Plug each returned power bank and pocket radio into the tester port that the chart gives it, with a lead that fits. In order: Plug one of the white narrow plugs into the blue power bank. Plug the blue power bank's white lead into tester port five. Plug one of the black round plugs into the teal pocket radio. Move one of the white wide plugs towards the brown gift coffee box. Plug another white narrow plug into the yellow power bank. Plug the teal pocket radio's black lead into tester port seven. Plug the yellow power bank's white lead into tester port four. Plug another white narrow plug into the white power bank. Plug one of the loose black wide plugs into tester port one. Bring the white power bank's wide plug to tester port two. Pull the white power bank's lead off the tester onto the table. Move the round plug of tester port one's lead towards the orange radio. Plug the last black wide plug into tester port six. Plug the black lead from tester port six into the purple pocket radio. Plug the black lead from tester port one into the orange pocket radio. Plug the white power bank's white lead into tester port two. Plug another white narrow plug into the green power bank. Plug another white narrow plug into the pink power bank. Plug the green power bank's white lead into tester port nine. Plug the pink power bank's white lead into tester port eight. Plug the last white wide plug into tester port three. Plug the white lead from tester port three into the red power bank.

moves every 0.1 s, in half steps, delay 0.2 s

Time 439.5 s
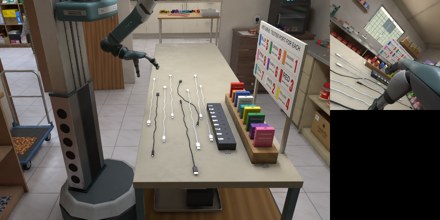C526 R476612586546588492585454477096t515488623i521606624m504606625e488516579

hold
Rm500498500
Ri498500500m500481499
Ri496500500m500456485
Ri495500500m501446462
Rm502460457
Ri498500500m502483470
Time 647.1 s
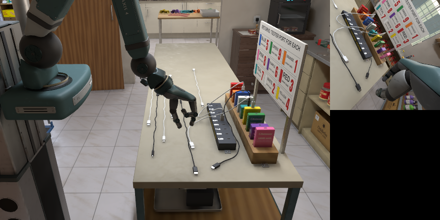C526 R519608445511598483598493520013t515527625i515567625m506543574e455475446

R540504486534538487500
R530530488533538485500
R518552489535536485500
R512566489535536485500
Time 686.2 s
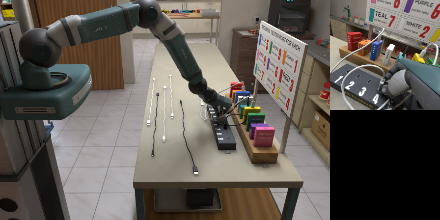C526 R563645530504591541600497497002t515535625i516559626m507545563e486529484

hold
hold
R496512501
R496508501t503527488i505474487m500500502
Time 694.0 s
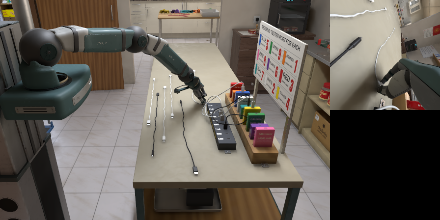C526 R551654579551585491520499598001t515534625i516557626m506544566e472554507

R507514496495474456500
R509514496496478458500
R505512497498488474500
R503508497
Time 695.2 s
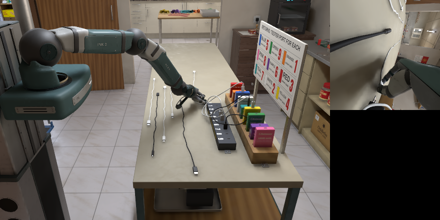C526 R553655579580560502498500600001t515534625i516557626m506544566e471557507

R504434501502514526500m500500498
R506402499510520531500t503516495i503485494
R503390495516526531500t502517494i503484493
R503386497522528532500m500500499
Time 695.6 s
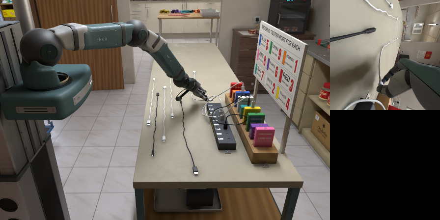C526 R554644579569572497507497600001t517535624i516556626m506545564e472544507

R505386497524530531500t501517494
R508388490524532531500
R510392483524532529500
R519408468524534529500t501515495i502485495
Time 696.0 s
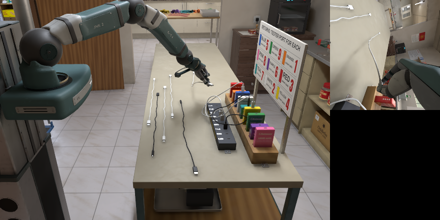C526 R554620578550586498531485594001t517535624i516557625m507545563e471523503

R528428456521536528500t502517494i503484494
R535448444521538526500t501514496i502485495
R543462432523540525500t501510498i502490497
R549478422522540523500t501508498i501491497
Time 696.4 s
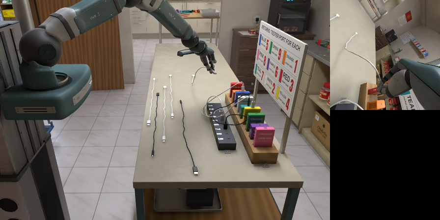C526 R558604570532595502558479579001t517535624i516557626m507545563e471511496

R553488415522540521500
R554492412521542519500m500500501
R554494412521542519500
R556498418523542519500
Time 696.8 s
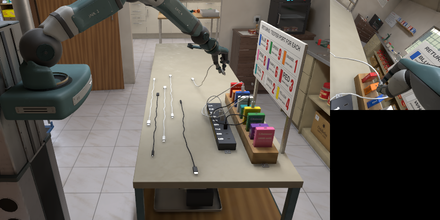C526 R568601553518598511582479553002t517534625i516557626m507545563e475508488

R561502423523542517500
R568514434523540517500
R571526447525538517500
R563542462522534513500t501511497i502490497
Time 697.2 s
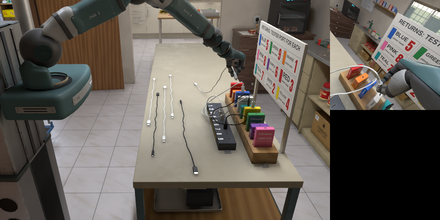C526 R581601538509597524597485521002t517534625i516557626m507545563e480512481

R547552474519528512500t501513496i502489496
R533554484516524508500t501514495i502487495m500500499
R523550486514518507500t501515495i502485495
R512530491507510504500t502516494i503484494
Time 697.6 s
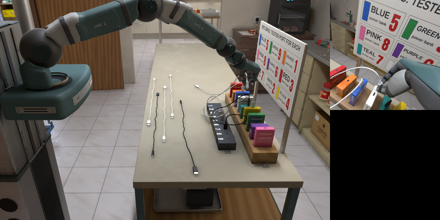C526 R591612532507593537600494497001t517535625i516557626m507545563e487526480

Rt501511496i502488496
Rt500508498i501491497
R500498500500500498500t501508498
Ri501492497m500500501
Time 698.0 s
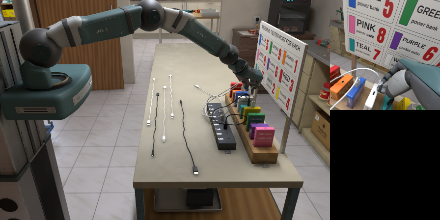C526 R593615531507592539600496493001t516534625i516557626m507545563e488530479

hold
hold
hold
R489506521493488498500
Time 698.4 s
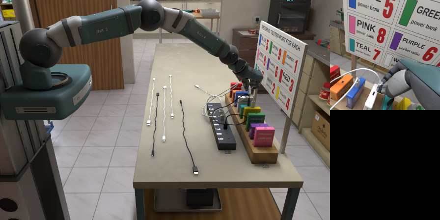C526 R593615531507592539600495493002t516534625i516557626m507545563e488530479

R481514540486478495500
R485514532489484497500t501510497i501491497
R495512512
R500508500
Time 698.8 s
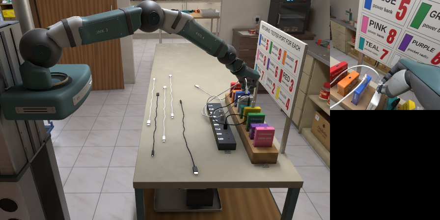C526 R590618537505594534600493503002t516534625i516557626m507545564e487532482

R502506500
hold
R499504502
hold
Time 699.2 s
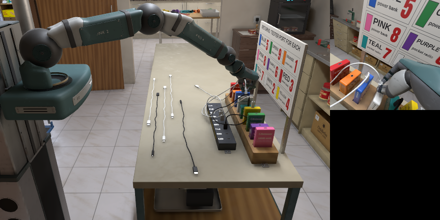C526 R591619537505594534600493504001t517534625i516557626m507545564e487533482

hold
hold
R500498498
R500496498t501511497i502489497m500500499
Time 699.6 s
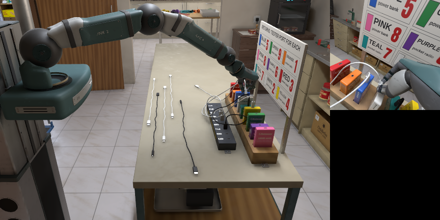C526 R590619537505594534600493504001t517534625i516557626m507545564e487533482

R502496500t501510497i502491497
hold
R502500500t501509497
R502502500i501491497
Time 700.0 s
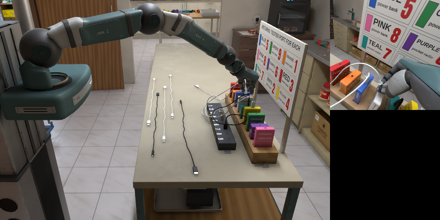C526 R591619537505594534600493504001t517535625i517557626m507545563e487533482

R500504500
R500504500
hold
hold
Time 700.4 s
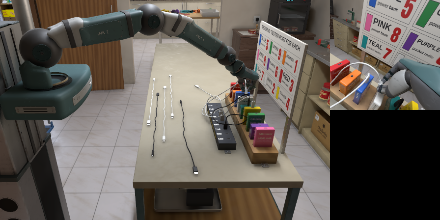C526 R591619537505594534600493504001t517535624i516557626m507545563e487534482

hold
Rt500510497
hold
R499500496
R500498494498500500500
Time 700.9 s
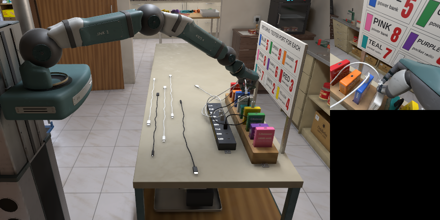C526 R591619537505594534600493504001t517535624i516557626m507545563e487534482

R500498492t501509498
R500498492498498500500i501492498
R500498490t501508498m500500501
R500500490498500500500t500506498i501493498
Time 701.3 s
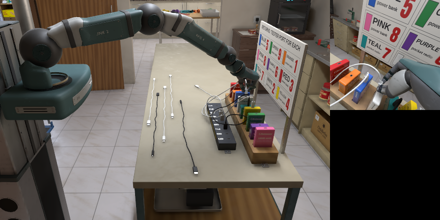C526 R591619536505594533600493504001t517534625i516557626m507545563e488533482

R500500492498500500500i500494498m500499503
R500500492t499505499m500499503
Rm500499503
hold
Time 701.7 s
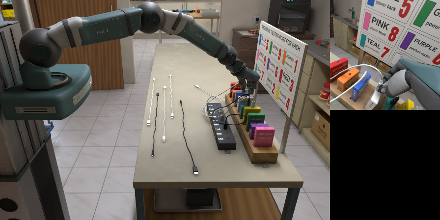C526 R591618534505595532600494504001t517535625i516558626m507544565e488531481

hold
hold
hold
Rt499507498i501493498m500500501
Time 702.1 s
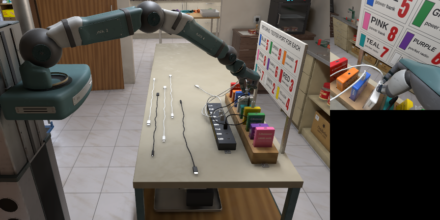C526 R591618534505595531600494504001t517534625i516558626m507544567e488531481

R500502500499500502500t499509497i501491497m500501500
Ri502490497m500501498
R500502502500502502500t500509497m500500497
R500502502501502504500t500511497i502488496m500500497
Rt501513496i502487495
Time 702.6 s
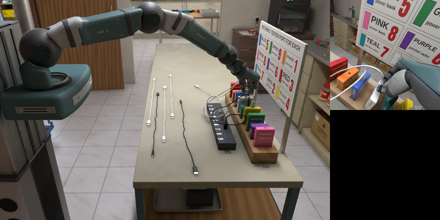C526 R591618534504595531600495504001t517535625i516557626m507545566e488532481

R500502500500502502500t500514495i502485494m500501498
Rt501516495i503484494
Rt501518494i503483494
Ri503482493
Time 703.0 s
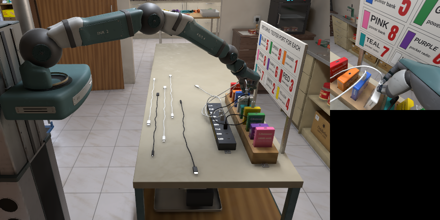C526 R591619534502595532600497503001t517535625i516557626m507545563e488533481

hold
hold
Rt501514495i502485494
Rt501512496i501487495
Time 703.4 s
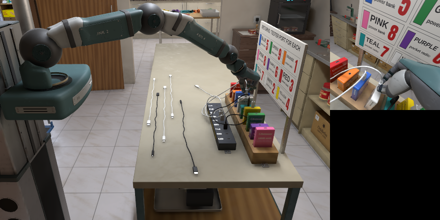C526 R590619534502595532600497503001t517535625i517557626m507545563e488533481

R501500496500502502500t500510496i500489496
R500500492502504501500t500510497i500490497
R500500492504504499500t501509497i501491497
R500500492504504499500t500508498i501493498m500500501
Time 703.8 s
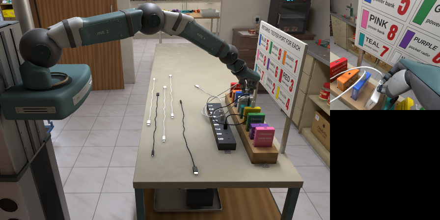C526 R591619533502595532600497501001t516535624i516557626m507545563e488532481

Rt500506498
Rt500505499i501495499m500499503
R500502498m500499503
Rm500499503
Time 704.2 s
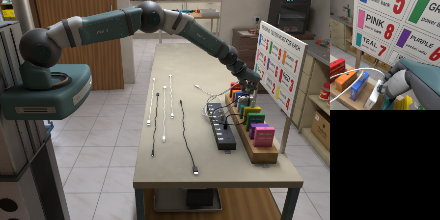C526 R591618533503594534600497499002t517534624i516558626m507545564e488531480

hold
hold
hold
hold
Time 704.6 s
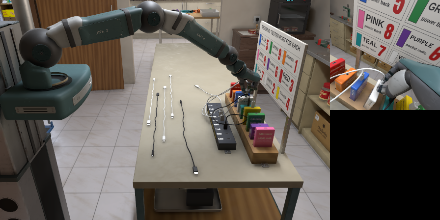C526 R591619532503594534600497499001t517534625i516558626m507544567e488531480

hold
Rt500508498i501491497m500500501
R500502500502502500500t501516495i502483494
R498502500509508496500t503526490i505474488m499500500
R496504501516512492500t503531485i506469483m500501498
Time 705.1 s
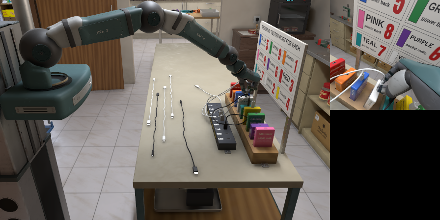C526 R591619532503594534600497499001t517534625i516557626m507544567e488531480

R496504501513508493500m500500497
R498506500t503532486i506469484m500500497
R500508500500498498500t502528488i505472486m500500497
R500508500t502524490i504476489m500501498
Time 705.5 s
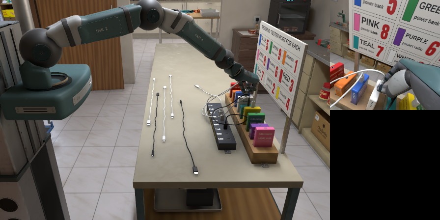C526 R590619533509591541599493493000t517536624i517556626m507544565e487529480

R500508500t502527489i505472487
Rt503530487i506470485
Rt503531486i507468484
Ri507468483
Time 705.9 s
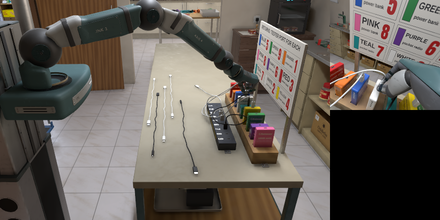C526 R590619533510591541599492494000t517536624i516557626m507545563e487529480

Ri506468484
Rt503533484i507466481
R499510502502500500500t503534483i508464480
R497514505503502497500i507464479
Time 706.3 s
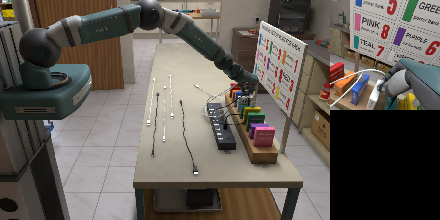C526 R590619533510591541599492494000t517536624i516557626m507545563e487529480

R497516505
R499518502500500500500
R499518504
hold
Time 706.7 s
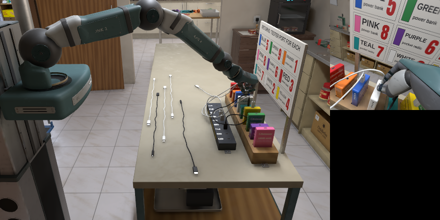C526 R590620533512589543599490493000t517537624i516557626m507545563e487529480

hold
hold
R497520503497498503500
R497524505495496503500
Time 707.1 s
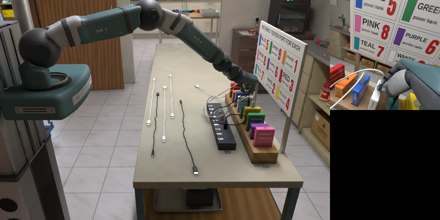C526 R590620534512589543599490493000t517537624i516557626m507545563e487530481

hold
hold
hold
hold
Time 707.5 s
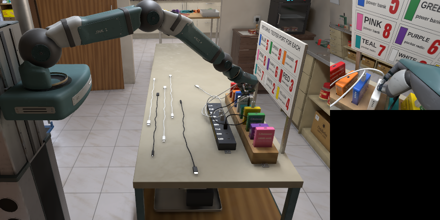C526 R590621534511590542599490495000t517537624i516557626m507545563e487531481

hold
R497512503t501518493i503480492
R498506500t500501500i500499500
Rt500498500i500502500
R498506500t500496500i500503500
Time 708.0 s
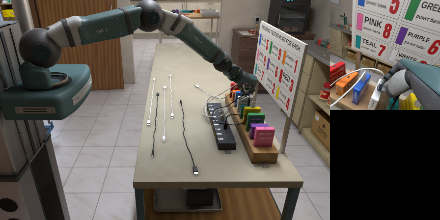C526 R590621534511590541599491495000t517536624i516558626m507545563e487530481

Rt500490500i500509499m500500502
R500496498t499489500i500510498m500501504
R500484494t498494500i499507499m500500505
R501472487500502500500i499501500m500498507
